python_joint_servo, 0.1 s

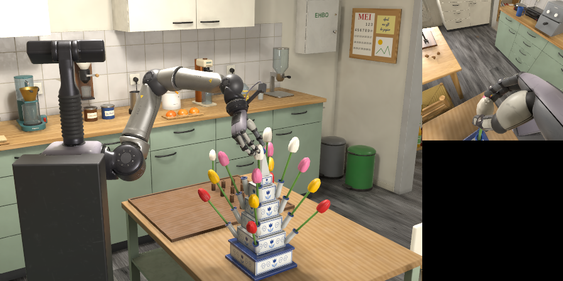R joints 145 12 -121 102 13 -58 102, -66 -549 424, -9 -59 -80, -85 47 -25, 33, tips 13 13 105, 20 58 106, 5 60 105, -8 35 51. Torso joints 824. Base. Camera -1372 -389 833, 96 -2 -28, -2 -100 -1
arm.servo_j([2.527, 0.216, -2.118, 1.779, 0.222, -1.005, 1.779])
arm.gripper.move(0.033)
arm.move_thumb(0.013, 0.013, 0.105)
arm.move_index(0.020, 0.058, 0.106)
arm.move_middle(0.005, 0.060, 0.105)
arm.move_ring(-0.008, 0.035, 0.051)
torso.move(0.824)
base.move(0.000, 0.000, 0.000)

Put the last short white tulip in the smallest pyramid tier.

arm.servo_j([2.527, 0.193, -2.127, 1.693, 0.210, -1.097, 1.771])
arm.gripper.move(0.052)
arm.move_thumb(0.013, 0.007, 0.104)
arm.move_index(0.020, 0.071, 0.106)
arm.move_middle(0.005, 0.071, 0.105)
arm.move_ring(-0.008, 0.034, 0.054)
